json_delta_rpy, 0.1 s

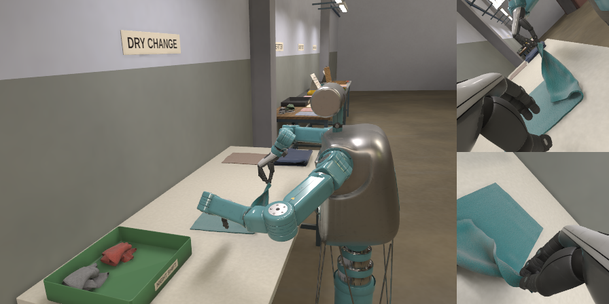R 404 -82 964, -9 -1 -100, 99 7 -9, 0, tips 14 38 125, 21 49 125, 6 52 126. L 477 254 907, 3 -35 -94, -8 93 -35, 36, tips 15 -22 124, 21 -72 126, 4 -72 126. Base. Camera -5 1443 1539, 35 -90 -26, -93 -35 -5

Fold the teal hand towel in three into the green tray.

{"right": {"position": {"x": 2.2, "y": -0.3, "z": -4.0}}, "left": {"position": {"x": 2.1, "y": -0.6, "z": -0.1}, "rotation": {"roll": 0.4, "pitch": 0.1, "yaw": 1.3}, "grip": 0.38, "thumb": {"thumb_x": 0.1, "thumb_y": 1.6, "thumb_z": 0.5}, "index": {"index_x": -0.8, "index_y": -1.3, "index_z": 0.9}, "middle": {"middle_x": 0.0, "middle_y": -1.2, "middle_z": -0.2}}}
